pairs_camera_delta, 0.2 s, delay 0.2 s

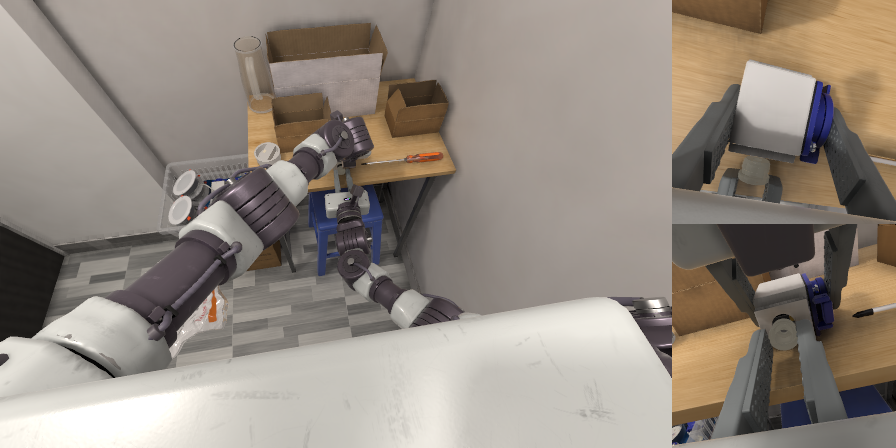R 15 -149 820, -12 -87 49, 99 -10 6, 21. L 20 -195 845, -8 -7 100, 99 -11 7, 65. Camera 1409, 0 -49 -87

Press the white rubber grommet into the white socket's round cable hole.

R: position x=-1 y=-7 z=+4 rotation rx=+0.0 ry=+0.0 rz=+0.1 grip=-21 | L: position x=+0 y=+0 z=+0 rotation rx=-0.2 ry=+0.0 rz=+0.0 grip=-40
